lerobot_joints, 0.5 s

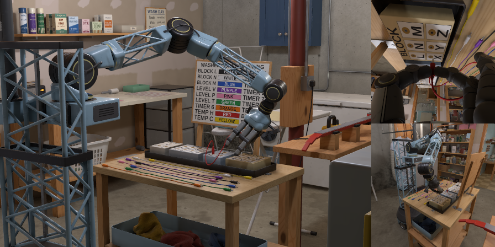R joints 14 73 -50 76 -109 -88 -72, 681 -388 130, 7 52 -85, -99 12 -1, 3, tips 0 -15 159, 30 94 177, 0 12 162, -30 95 176. Torso joints 679. Base. Camera -1437 -1426 607, 83 53 -16, 53 -85 -1
{"j1.pos": 14.3, "j2.pos": 72.7, "j3.pos": -49.8, "j4.pos": 76.3, "j5.pos": -109.0, "j6.pos": -87.7, "j7.pos": -72.1, "grip.pos": 2, "thumb_x.pos": 0.0, "thumb_y.pos": -15.1, "thumb_z.pos": 158.8, "index_x.pos": 30.3, "index_y.pos": 93.8, "index_z.pos": 176.9, "middle_x.pos": 0.0, "middle_y.pos": 11.7, "middle_z.pos": 161.8, "ring_x.pos": -30.3, "ring_y.pos": 94.7, "ring_z.pos": 176.4, "t1.pos": 679.1, "forward.pos": 0.0, "left.pos": 0.0, "turn_left.pos": 0.0}

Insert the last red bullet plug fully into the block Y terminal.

{"j1.pos": 16.7, "j2.pos": 75.2, "j3.pos": -47.4, "j4.pos": 73.2, "j5.pos": -107.6, "j6.pos": -89.5, "j7.pos": -71.4, "grip.pos": 0, "thumb_x.pos": 0.0, "thumb_y.pos": 0.4, "thumb_z.pos": 148.8, "index_x.pos": 30.3, "index_y.pos": 89.2, "index_z.pos": 178.4, "middle_x.pos": 0.0, "middle_y.pos": -13.9, "middle_z.pos": 144.9, "ring_x.pos": -30.3, "ring_y.pos": 88.6, "ring_z.pos": 178.5, "t1.pos": 679.2, "forward.pos": 0.0, "left.pos": 0.0, "turn_left.pos": 0.0}
